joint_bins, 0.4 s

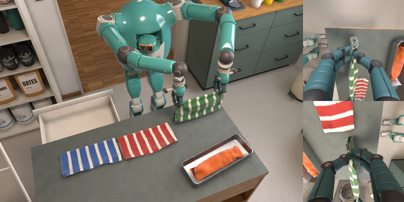R joints 101 19 -66 46 84 -94 -132, 591 -4 1013, 6 1 -100, -100 2 -6, 0, tips 0 -8 144, 12 5 147, -12 5 145. L joints 110 54 -104 69 -67 75 31, 592 244 1016, 8 1 -100, 100 -1 8, 0, tips 0 5 146, 12 -11 148, -12 -11 148. Torso joints 481. Base. Camera 1416 -439 2101, -62 22 -76, 34 94 -1

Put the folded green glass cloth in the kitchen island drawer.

121 160 130 193 136 120 160 0 128 128 128 128 128 128 128 128 128 140 142 127 171 125 124 157 0 128 128 128 128 128 128 128 128 128 127 128 128 128
